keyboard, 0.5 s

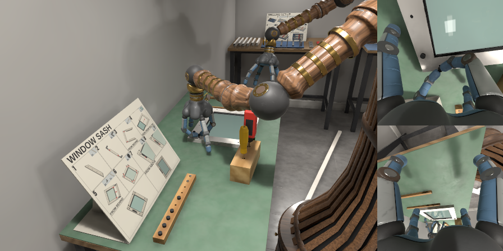R 401 574 1581, -19 94 -29, 21 -25 -95, 195, tips 0 -109 179, 110 0 179, 0 110 179, -110 0 179. L 9 626 1097, 1 100 0, 96 -1 30, 7, tips 0 14 161, 122 0 175, 0 -13 161, -121 0 174. Base. Camera 653, -3 46 89, 100 6 0

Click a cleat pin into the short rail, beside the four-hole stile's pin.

L> r27 w1 x7 thumb 0 -1 0 index -1 0 0 middle 0 1 0
